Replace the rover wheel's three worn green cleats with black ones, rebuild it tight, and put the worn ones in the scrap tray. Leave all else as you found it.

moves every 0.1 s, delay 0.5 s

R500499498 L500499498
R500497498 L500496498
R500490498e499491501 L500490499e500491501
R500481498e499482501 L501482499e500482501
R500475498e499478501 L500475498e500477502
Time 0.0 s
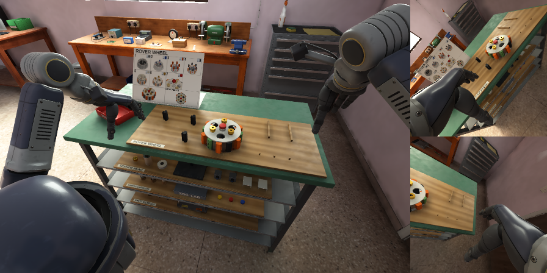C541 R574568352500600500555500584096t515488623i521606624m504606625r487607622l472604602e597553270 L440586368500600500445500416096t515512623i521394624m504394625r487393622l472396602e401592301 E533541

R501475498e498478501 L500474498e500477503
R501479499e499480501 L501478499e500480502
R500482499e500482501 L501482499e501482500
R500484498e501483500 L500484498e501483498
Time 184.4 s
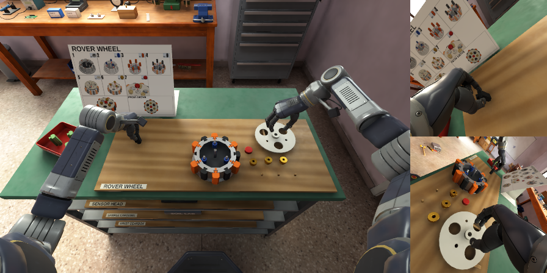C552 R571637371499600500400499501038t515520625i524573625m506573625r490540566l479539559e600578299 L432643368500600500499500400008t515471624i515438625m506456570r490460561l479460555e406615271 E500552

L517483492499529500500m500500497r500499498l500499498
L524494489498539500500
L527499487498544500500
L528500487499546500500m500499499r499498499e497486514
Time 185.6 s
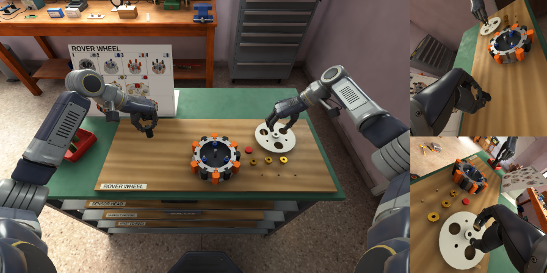C552 R571637371499600500400499501038t515520625i524573625m506573625r490540566l479539559e600578299 L452623359496600499410495457009t515471624i515438625m507455562r490457556l478459551e400599286 E500552

L527499486501545501500e530480527
L527499486501545501500e527469527
L527499486502545501500e526461525
L525499487502544501500e529463521
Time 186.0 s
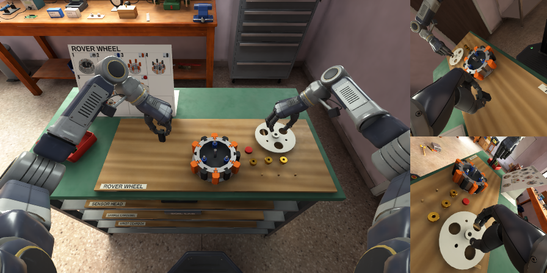C552 R571637371499600500400499501038t515520625i524573625m506573625r490540566l479539559e600578298 L464623353493600502403493525009t515471624i515438625m507455562r490457556l478459551e407592299 E500552

L521500488502538500500e528471516
L517502490501529499500e524479511
L509505494500517499500e517488507
L503507497500507500500
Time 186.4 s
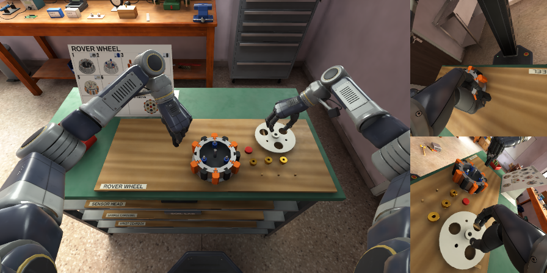C552 R571637371499600500400499501038t515520625i524573625m506573625r490540566l479539559e600578298 L478623347495599509449490586009t515471624i515438625m507455562r490457556l478459551e421577313 E500552

L500505499
L499503499
hold
hold
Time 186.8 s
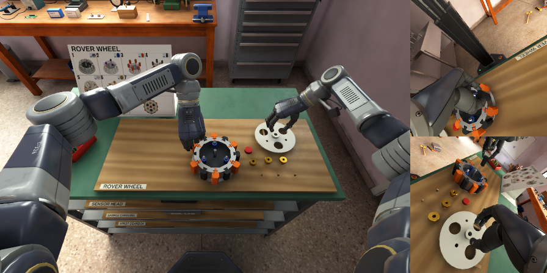C552 R571637371499600500400499501038t515520625i524573625m506573625r490540566l479539559e600578298 L486623343500599513495487599009t515471624i515438625m507455562r490457556l478459551e429568318 E500552

hold
L499501499500500499500
L499503499
L500504499500500499500
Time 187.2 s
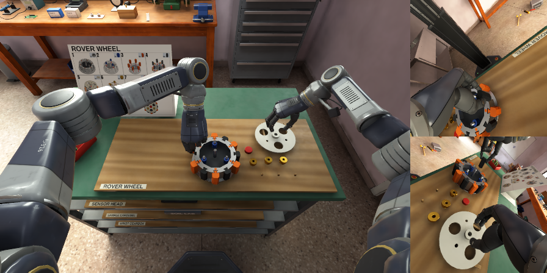C552 R571637371499600500400499501038t515520625i524573625m506573625r490540566l479539559e600578298 L488626343501599512502488599009t515471624i515438625m507455562r490457556l478459551e431568318 E500552

L500504499
L499503498
L499502496
L499501495
L499501495
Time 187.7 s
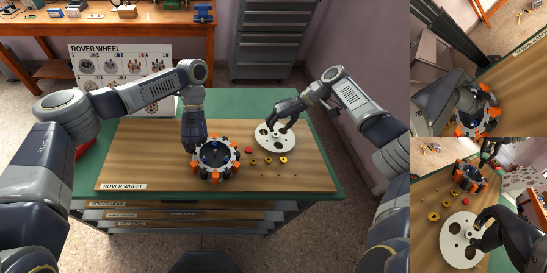C552 R571637371499600500400499501038t515520625i524573625m506573625r490540566l479539559e600578298 L488627343502599512502488599009t515471624i515438625m507455562r490457556l478459551e431568318 E500552

L499501496499500500500
L500501498497500500500
L500502501496500500500
L500503503495500500500
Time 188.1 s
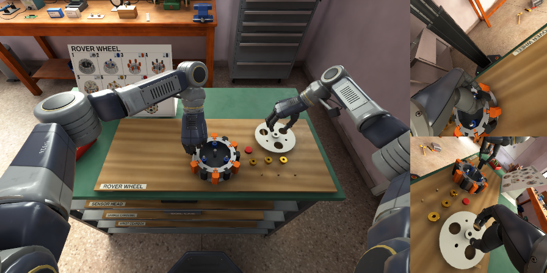C552 R571637371499600500400499501038t515520625i524573625m506573625r490540566l479539559e600578298 L488628342502599512502488599009t515471624i515438625m507455562r490457556l478459551e431569318 E500552

L500503503495500500500
L499503503495500500500
L499504503495500500500
L499505501
